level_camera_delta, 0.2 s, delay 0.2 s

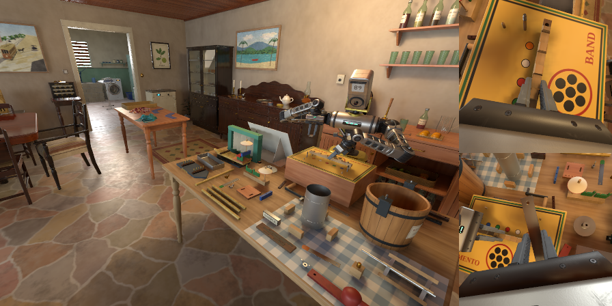R 552 411 1334, -23 84 -49, -91 0 42, 23. L 662 533 1236, -35 84 42, 76 0 64, 17. Base. Camera 729, 1 39 92, 100 -2 0

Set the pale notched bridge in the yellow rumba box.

R500500500500500500477 L504502497501501500483 B500500500
